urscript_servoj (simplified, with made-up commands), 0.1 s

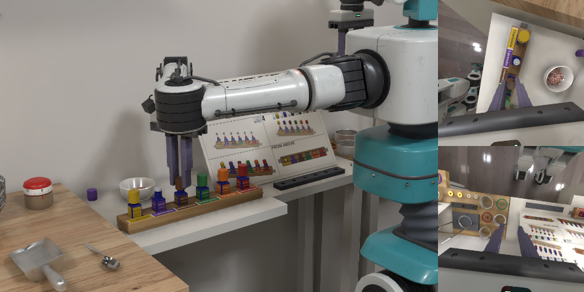R joints 116 40 -92 94 -68 103 -123, 450 -190 262, 0 0 -100, 0 100 0, 38. L joints 74 80 -73 112 88 -92 -35, 389 401 72, 1 0 -100, 92 40 0, 23. Torso joints 380. Base. Camera -768 1040 554, 80 -52 -29, -55 -84 -2
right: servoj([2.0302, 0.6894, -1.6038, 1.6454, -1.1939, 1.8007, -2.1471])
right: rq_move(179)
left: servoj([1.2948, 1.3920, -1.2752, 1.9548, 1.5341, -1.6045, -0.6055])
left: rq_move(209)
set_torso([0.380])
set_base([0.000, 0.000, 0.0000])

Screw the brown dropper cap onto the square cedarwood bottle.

right: servoj([2.0298, 0.6878, -1.6041, 1.6440, -1.1940, 1.8008, -2.1470])
left: servoj([1.3332, 1.3912, -1.3246, 1.9562, 1.5307, -1.5965, -1.0540])
left: rq_move(255)
set_base([0.000, 0.000, -0.0003])
